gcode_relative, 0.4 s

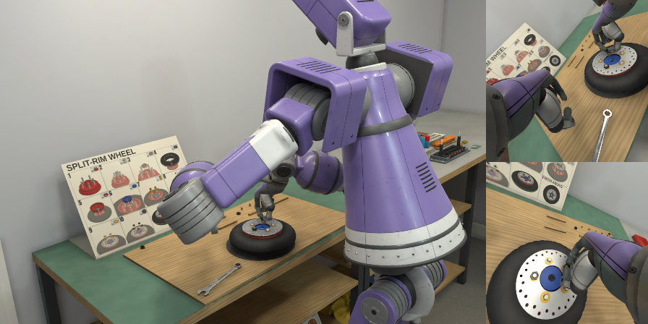R 375 -25 68, -8 12 -99, 92 -38 -12, 2, tips 18 34 106, 19 58 108, 6 45 63, -10 43 56. L 357 196 122, 0 0 -100, -86 51 0, 9, tips 17 -30 106, 18 -64 108, 6 -43 74, -10 -40 66. Base. Camera -591 967 709, 69 -65 -31, -70 -71 -5

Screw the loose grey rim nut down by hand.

T1 G91 G1 X0.0 Y0.0 Z0.0 A0.0 B0.0 C0.0 S1.1
T1 M100 (thumb) -1.1 -9.9 4.8
T1 M100 (index) -1.7 9.9 5.0
T2 G91 G1 X0.0 Y0.0 Z0.0 A0.0 B0.0 C0.0 S9.0
